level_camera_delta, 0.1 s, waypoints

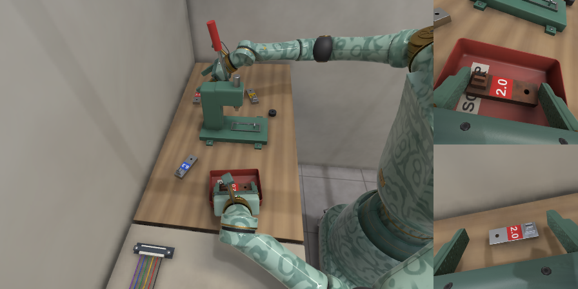R -95 558 852, -82 56 10, 12 0 99, 107. L 13 618 388, 0 54 84, 100 0 0, 92. Base. Camera 645, -5 74 67, 100 7 0

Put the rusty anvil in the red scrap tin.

R494512501 L500500500500501500512 B500500500
